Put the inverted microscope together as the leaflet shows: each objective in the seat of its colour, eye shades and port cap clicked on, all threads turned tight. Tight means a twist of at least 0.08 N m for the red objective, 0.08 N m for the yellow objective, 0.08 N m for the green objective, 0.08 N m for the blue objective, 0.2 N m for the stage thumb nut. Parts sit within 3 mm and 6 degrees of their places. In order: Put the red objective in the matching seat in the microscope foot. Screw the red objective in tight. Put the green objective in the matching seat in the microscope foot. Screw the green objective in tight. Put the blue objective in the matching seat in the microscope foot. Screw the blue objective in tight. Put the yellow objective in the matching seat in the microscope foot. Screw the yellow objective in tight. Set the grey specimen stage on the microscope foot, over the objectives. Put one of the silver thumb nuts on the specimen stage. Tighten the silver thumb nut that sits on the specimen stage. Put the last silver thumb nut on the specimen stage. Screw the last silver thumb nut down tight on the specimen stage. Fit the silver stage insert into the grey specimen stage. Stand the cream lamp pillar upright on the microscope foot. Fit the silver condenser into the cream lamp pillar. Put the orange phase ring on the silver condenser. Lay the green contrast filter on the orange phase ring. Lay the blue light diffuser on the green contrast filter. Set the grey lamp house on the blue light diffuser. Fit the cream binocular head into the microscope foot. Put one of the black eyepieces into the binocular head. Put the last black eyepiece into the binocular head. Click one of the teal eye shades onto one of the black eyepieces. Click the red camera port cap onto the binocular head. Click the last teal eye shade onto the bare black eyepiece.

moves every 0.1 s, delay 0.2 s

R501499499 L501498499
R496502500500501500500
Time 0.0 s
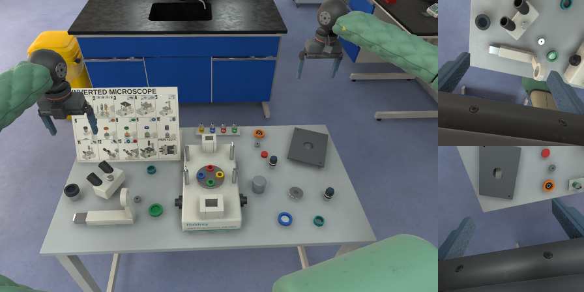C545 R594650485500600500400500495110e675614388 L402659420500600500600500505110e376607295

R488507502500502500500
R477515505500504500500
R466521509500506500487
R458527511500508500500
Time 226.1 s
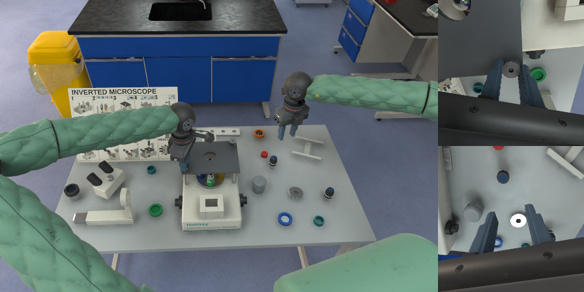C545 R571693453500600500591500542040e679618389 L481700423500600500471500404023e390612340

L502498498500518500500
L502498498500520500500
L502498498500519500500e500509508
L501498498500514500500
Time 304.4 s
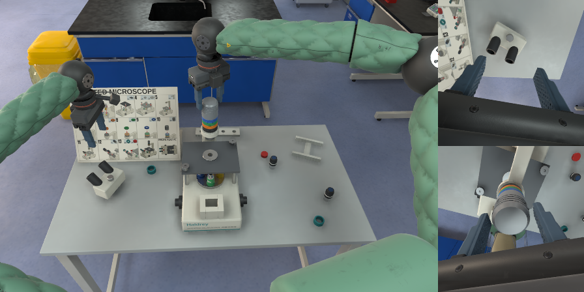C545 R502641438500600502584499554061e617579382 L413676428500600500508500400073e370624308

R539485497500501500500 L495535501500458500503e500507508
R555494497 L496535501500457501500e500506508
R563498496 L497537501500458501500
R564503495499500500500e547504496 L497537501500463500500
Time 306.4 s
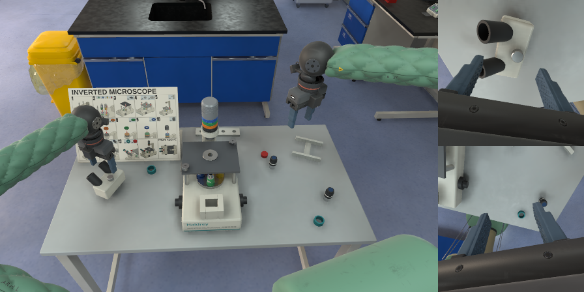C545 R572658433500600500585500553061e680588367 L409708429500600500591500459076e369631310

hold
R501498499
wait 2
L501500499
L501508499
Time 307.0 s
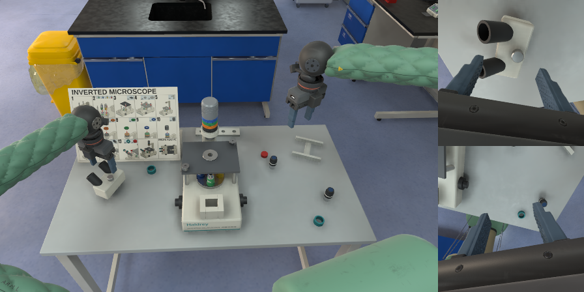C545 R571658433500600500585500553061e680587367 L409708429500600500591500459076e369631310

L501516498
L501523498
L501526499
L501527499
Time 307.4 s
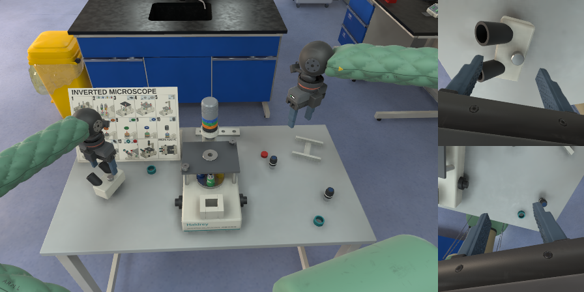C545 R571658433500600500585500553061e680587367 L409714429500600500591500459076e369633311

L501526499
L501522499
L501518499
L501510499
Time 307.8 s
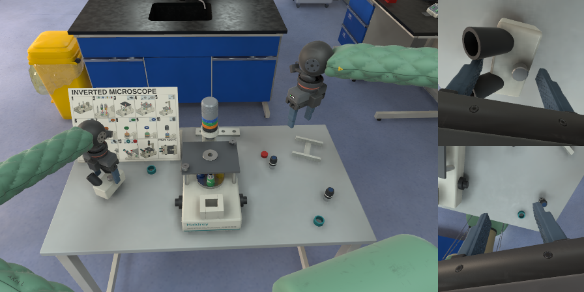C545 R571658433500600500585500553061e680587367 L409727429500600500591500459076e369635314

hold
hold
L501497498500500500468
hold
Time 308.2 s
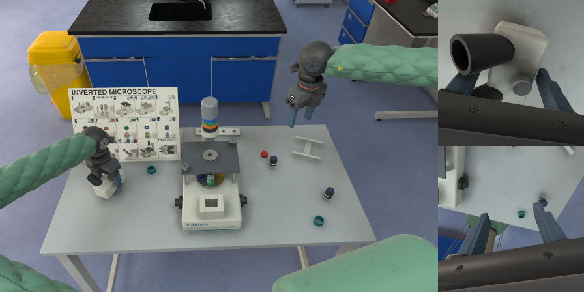C545 R571658433500600500585500553061e680587367 L409730429500600500591500459076e369635314

L501498499
hold
hold
hold
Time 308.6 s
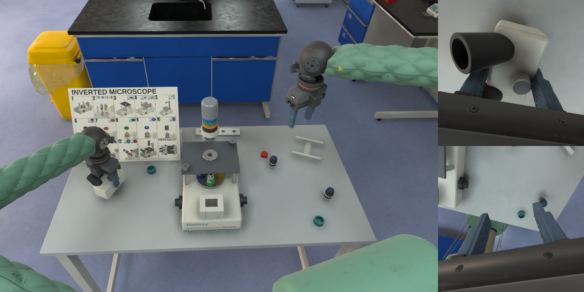C545 R571658433500600500585500553061e680587367 L409729429500600500591500459056e369635314

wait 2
L502487499500498500500e502499506
L506475497500496500500e502496503
L518462494501490500500e503489500
L531455488500483501500e505483501
L544455484500476501500e507481505
L553460482500470500500e509477507
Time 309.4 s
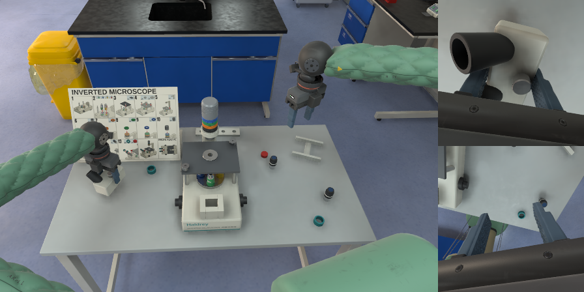C545 R571658433500600500585500553061e680587367 L413720428500600500595500469056e369632312

L557465481500466500500e512474511
L559468481500462500500
L560471480500460499500
L562473479500458499500
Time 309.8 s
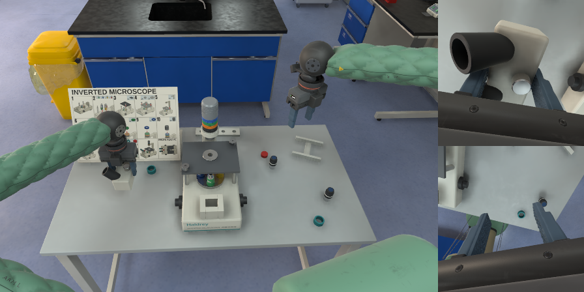C545 R572658433500600500585500553061e680588367 L435705420499600500599501514056e373622313

L564475478500457500500
L563477479500458500500e527461523
L563479479500459500500e529462524
L565481478500460500500
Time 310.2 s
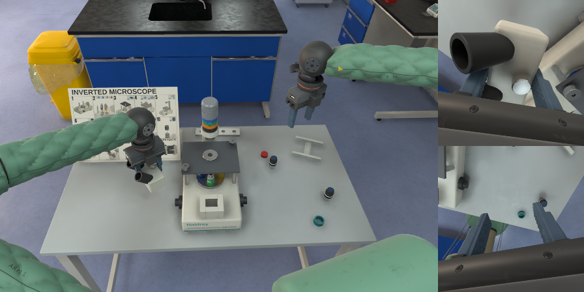C545 R571658433500600500585500553061e680587367 L459696411499600500574500567056e382607318

L565486477500463500500
L564490478501466500500
L558498480501472500500e540470529
L552506482500478499500e528491535
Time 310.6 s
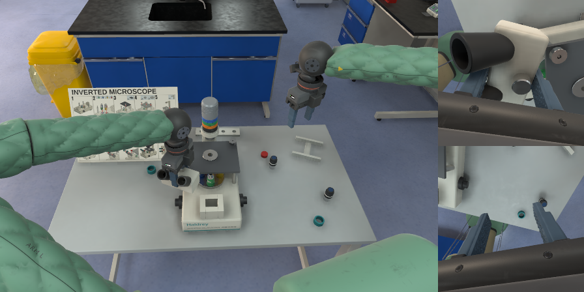C545 R571658433500600500585500553061e680587368 L485690401499600500527500596056e398588325

L534514488499485499500e516504532
L516515494500491499500e511505524
L505509497e506503513
L502501497
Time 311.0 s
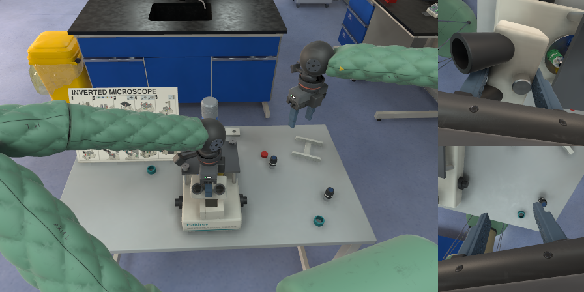C545 R572658433500600500585500553061e680587368 L503695395499600500497500600056e406585335

hold
hold
hold
L501498500
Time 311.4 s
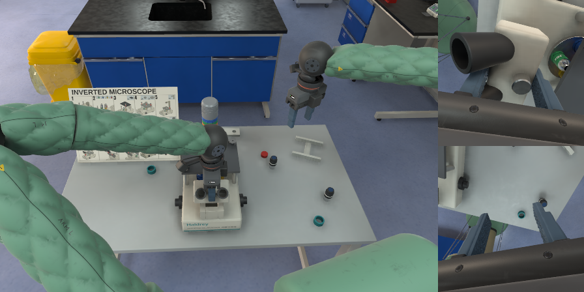C545 R571658433500600500585500553061e680587367 L503696394500600500497500600056e406585335

hold
L501498500
hold
hold
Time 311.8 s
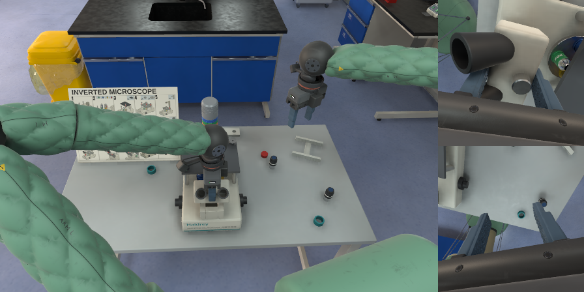C545 R572658433500600500585500553061e680587368 L504696395500600500497500600056e407585336

hold
L501498499
L500500499
L500502499
L501502499
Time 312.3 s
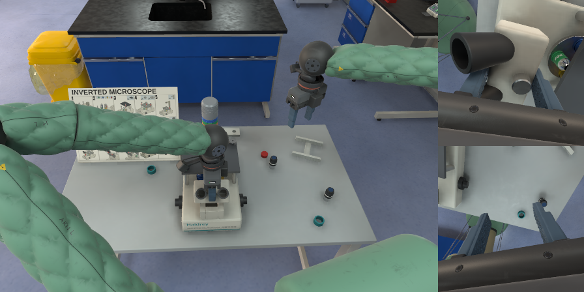C545 R571658433500600500585500553061e680587368 L504697395500600500497500600056e407585336

L501502499
L501501498
L501501498
L501502499
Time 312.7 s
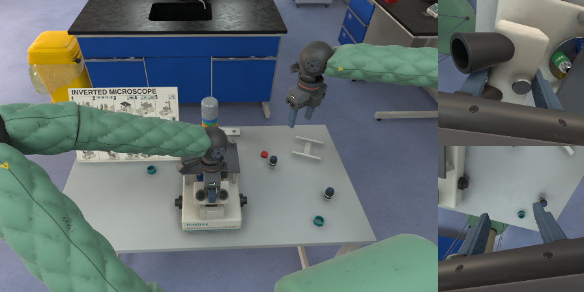C545 R571658433500600500585500553061e680587368 L503699395500600500497500600056e407586337

L501502499
L500502499
L500502499
L501502498
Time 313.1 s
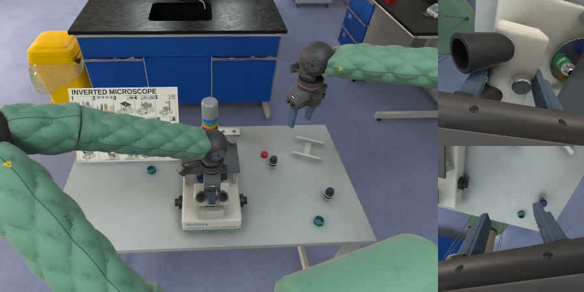C545 R571658433500600500585500553061e680587368 L503701395500600500497500600056e408586338

L501503499e501507510
L501502499e497513511
L501502499e494516511
L500502499500499500500e494516511
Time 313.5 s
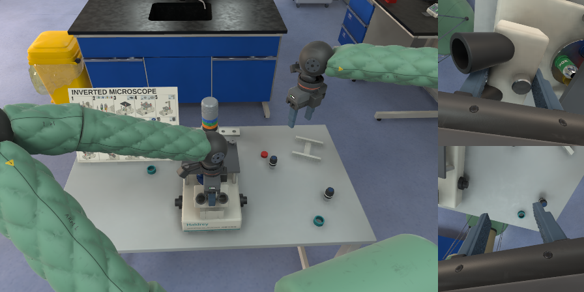C545 R572658433500600500585500553061e680587368 L503703395500600500497500600056e407588340

L500502499e496514510
L501502499
L501501499
hold
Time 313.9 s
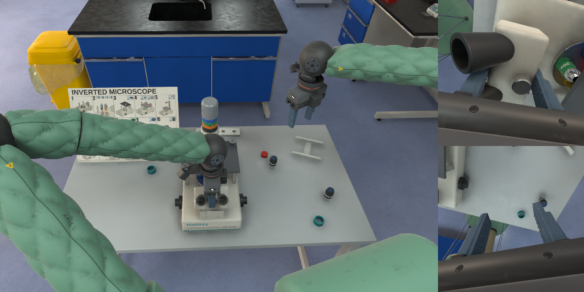C545 R571658433500600500585500553061e680587368 L503706395500600500496500600056e404592342

hold
L501497499
hold
hold
hold
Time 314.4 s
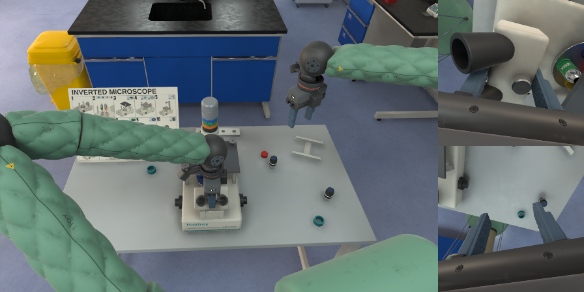C545 R571658433500600500585500553061e680587368 L503706395500600500496500600056e404592342

R500506503 L501497499500500500511
R498516509
R496528516 L501489499
R495537521500500500495e484518524 L500480499
R494545524e481521527 L500469499
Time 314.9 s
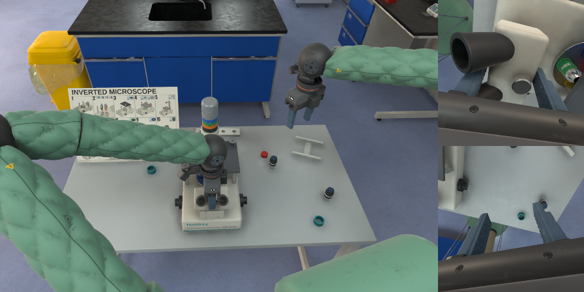C545 R571662436500600500585500553061e678590371 L503705395500600500496500600067e404592341

R493548526500499500491e480524529 L500464498
R493550525e481527530 L497464498500501501500
R494551524e481529529 L491468498500503501500
R495554523e481531528 L475477495500506500500
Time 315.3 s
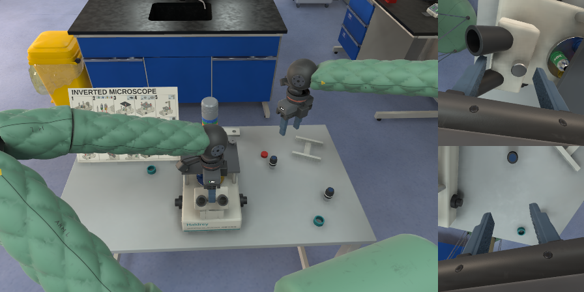C545 R568682446500600499584500554052e672598381 L503693395500600500496500600067e402589334

R495553520e482531526 L457486492500510500500
R495549514e484529523 L443494490500515500500
R496540509 L437498489500519500500
R499530504 L435502488500522501500e457553460
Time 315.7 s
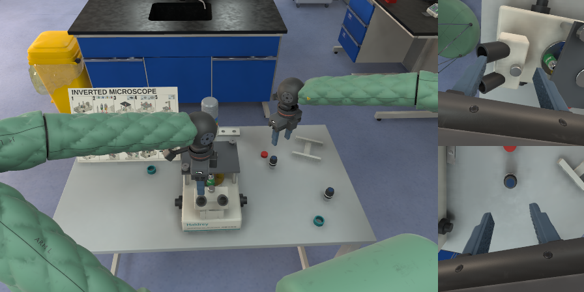C545 R566707457500600499584500554052e666609391 L487684393500600500511500599067e388598320

R501521501 L435503489500523501500e461557460
R502510500 L436505489499522501500e467558461
L438507490499521501500e472558462
L441509490500518501500e478559466
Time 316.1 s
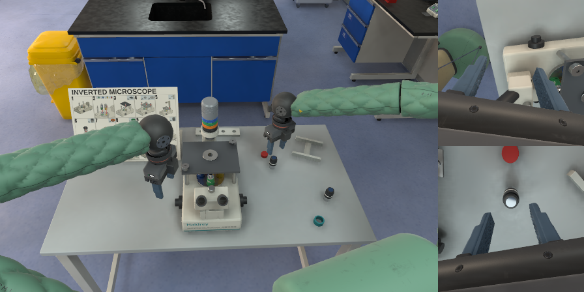C545 R565717458500600500584500554052e664614394 L459686389501600500541500591067e369622300

L447510491500514501500
L462511493500509501500
L478511496500506502500
L490506498
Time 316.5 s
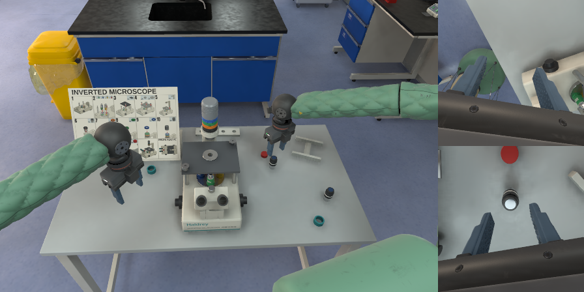C545 R565717458500600500584500554052e665614394 L439690387501600500559499581067e361646286

hold
hold
hold
hold
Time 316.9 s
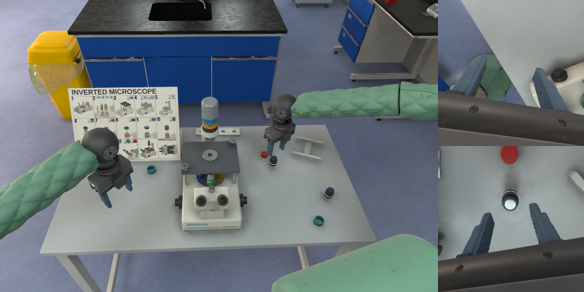C545 R565717458500600500584500554052e665614394 L435693386500600500562500579067e361649285

hold
L501497499
L501497498
L501497498
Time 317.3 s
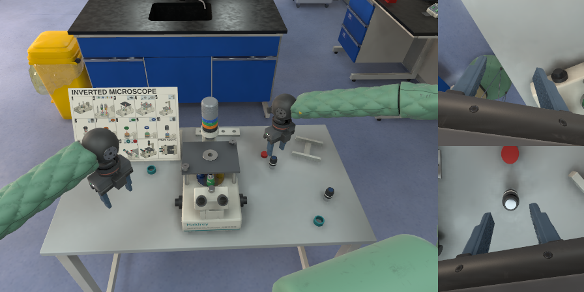C545 R565717458500600500584500554052e664614394 L434693386500600500561500579067e361649285

hold
hold
R501499499
R501504499
R501513498
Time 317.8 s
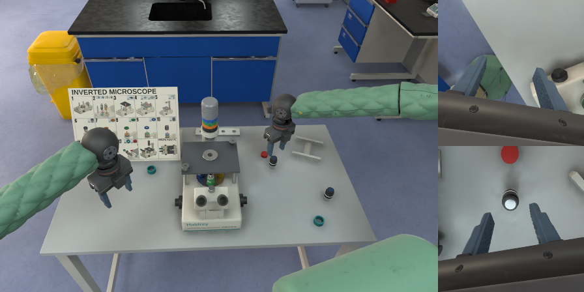C545 R565717458500600500584500554052e665614394 L434692386499600500561500579067e361649285

R501522498
R501527499
R501527499
R501522499e490513509
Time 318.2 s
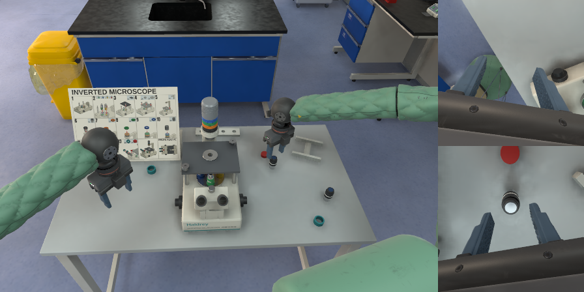C545 R565724458500600500584500554052e664618396 L434692386499600500561500579067e361649285

R501515499
R501506499
hold
hold
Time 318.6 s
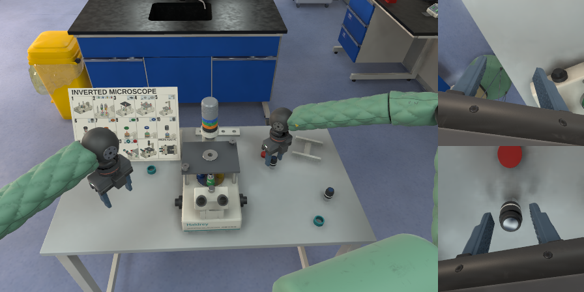C545 R565733458500600500584500554052e662621398 L434693386499600500561500579067e361649285

R501498499500500500466
hold
hold
R501499499
hold
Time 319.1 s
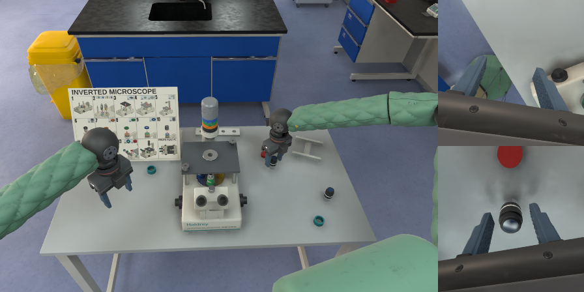C545 R565733458500600500584500554033e662621398 L434692386499600500561500579067e361649285

hold
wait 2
R500488498501499500500
R499477495502497500500
R494465486503494500500
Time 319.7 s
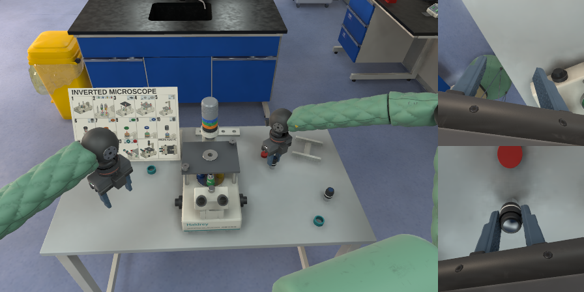C545 R565731458500600500584500554029e662620398 L434693386499600500561500579067e361649285

R489460475505491500500
R483458464507487500500e496472488
R478461457509483499500
R476464453510480498500
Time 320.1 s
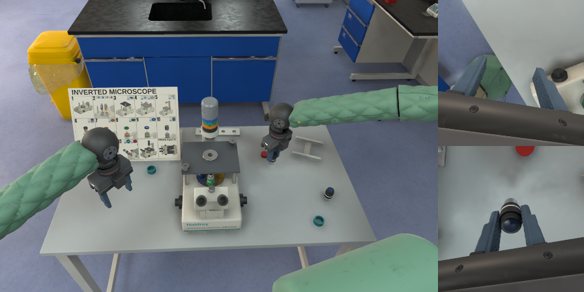C545 R560716449500600508576495564029e664610392 L435692386499600500561500579067e360649284

R476468453511479497500
R476469451512478496500e482469487
R475471451513477495500e477468487
R474471449513476494500e472467486
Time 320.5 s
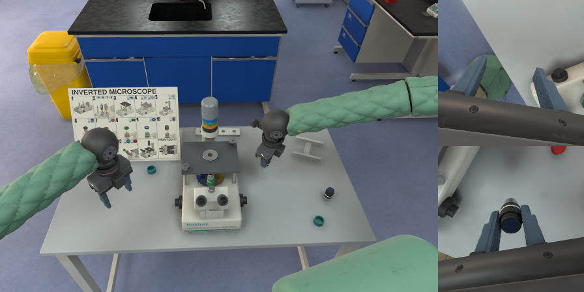C545 R549703430500597524553480582029e660596385 L434693386500600500561500579067e361649285

R473473449513477493500e469468486
R473473449513477492500e463467484
R473475449513478491500e459468483
R473475448513479490500e454467480 L501498499
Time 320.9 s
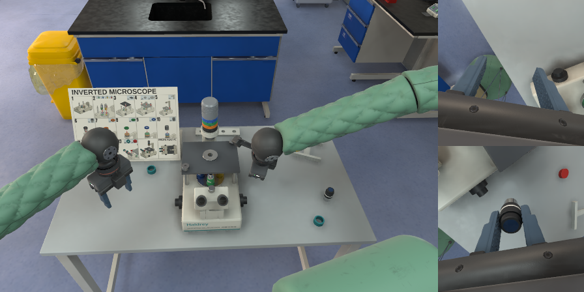C545 R535690406499590544516457589029e648580378 L434692386500600500561500579067e361649285

R473477448512481490500e451470479
R471479449511484490500e449472477
R471483450510486491500e447476477
R473489456508489493500e449482481
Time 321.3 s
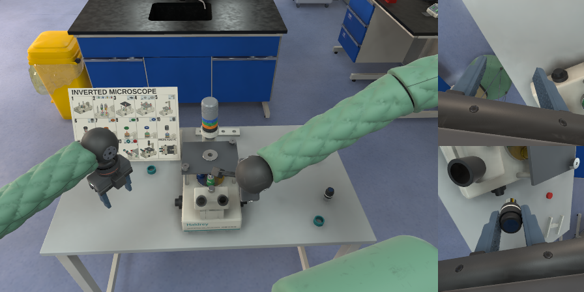C545 R524682388498582557489443582029e629566368 L434692386499600500561500579067e361648285

R476495466505492494500e455489487
R484504484503495496500
R491510497502497498500
R498508503
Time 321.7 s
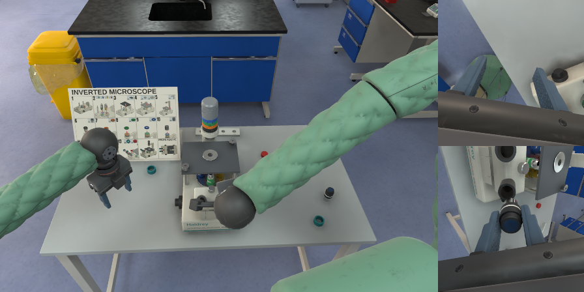C545 R513680374498577564473438574029e611560361 L434693386500600500561500579067e361648285

hold
hold
hold
R500498498
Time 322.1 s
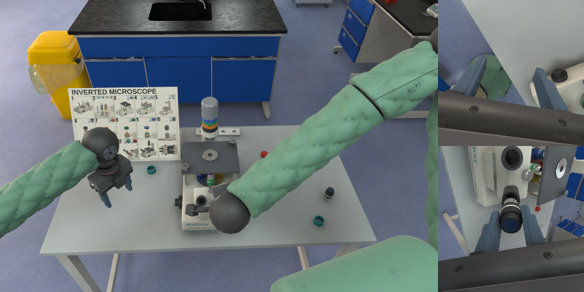C545 R512683375498577564472438573029e609561362 L435692386499600500561500579067e361648285

hold
hold
R501499499
hold
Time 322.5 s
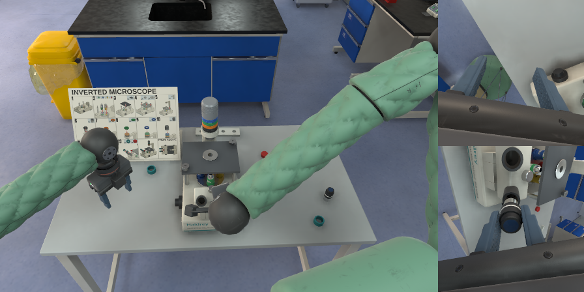C545 R512683375498577564472438573029e608561362 L434693386500600500561500579067e361648285

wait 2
R501499500
R501501501501499500500
R502502502
R502502502
